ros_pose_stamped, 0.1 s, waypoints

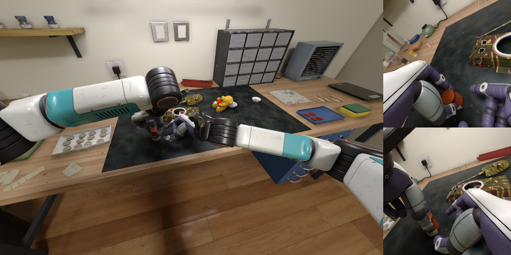R 550 1 28, 12 86 -50, 99 -14 0, 27, tips 15 16 122, 15 79 123, 6 36 87, -8 32 78, -18 32 71. L 558 46 38, 0 -1 -100, -74 -68 1, 20, tips 13 -27 122, 24 -62 123, 5 -62 122, -8 -29 64, -17 -31 57. Camera 185 -17 356, 74 -15 -66, -20 -98 0
right_pose: {position: {x: 0.5495, y: 0.0008, z: 0.0276}, orientation: {x: -0.654, y: -0.568, z: -0.377, w: 0.328}}
right_gripper: {position: 0.0268}
right_thumb: {thumb_x: 0.0149, thumb_y: 0.0158, thumb_z: 0.1218}
right_index: {index_x: 0.0151, index_y: 0.0789, index_z: 0.1232}
right_middle: {middle_x: 0.0060, middle_y: 0.0361, middle_z: 0.0866}
right_ring: {ring_x: -0.0084, ring_y: 0.0316, ring_z: 0.0784}
right_little: {little_x: -0.0183, little_y: 0.0321, little_z: 0.0706}
left_pose: {position: {x: 0.5577, y: 0.0456, z: 0.0381}, orientation: {x: 0.916, y: -0.402, z: 0.003, w: 0.005}}
left_gripper: {position: 0.0200}
left_thumb: {thumb_x: 0.0130, thumb_y: -0.0269, thumb_z: 0.1221}
left_index: {index_x: 0.0238, index_y: -0.0616, index_z: 0.1227}
left_middle: {middle_x: 0.0055, middle_y: -0.0622, middle_z: 0.1219}
left_ring: {ring_x: -0.0076, ring_y: -0.0286, ring_z: 0.0642}
left_little: {little_x: -0.0168, little_y: -0.0311, little_z: 0.0566}

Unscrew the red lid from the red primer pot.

right_pose: {position: {x: 0.5497, y: 0.0014, z: 0.0273}, orientation: {x: -0.655, y: -0.569, z: -0.374, w: 0.328}}
right_gripper: {position: 0.0274}
right_thumb: {thumb_x: 0.0153, thumb_y: 0.0159, thumb_z: 0.1226}
right_index: {index_x: 0.0150, index_y: 0.0800, index_z: 0.1225}
right_middle: {middle_x: 0.0058, middle_y: 0.0364, middle_z: 0.0861}
right_ring: {ring_x: -0.0084, ring_y: 0.0315, ring_z: 0.0781}
right_little: {little_x: -0.0181, little_y: 0.0324, little_z: 0.0711}
left_pose: {position: {x: 0.5580, y: 0.0498, z: 0.0330}, orientation: {x: 0.985, y: -0.174, z: -0.001, w: 0.000}}
left_gripper: {position: 0.0044}
left_thumb: {thumb_x: 0.0210, thumb_y: -0.0599, thumb_z: 0.1081}
left_index: {index_x: 0.0208, index_y: -0.0462, index_z: 0.1179}
left_middle: {middle_x: 0.0053, middle_y: -0.0499, middle_z: 0.1167}
left_ring: {ring_x: -0.0087, ring_y: -0.0295, ring_z: 0.0640}
left_little: {little_x: -0.0163, little_y: -0.0308, little_z: 0.0578}
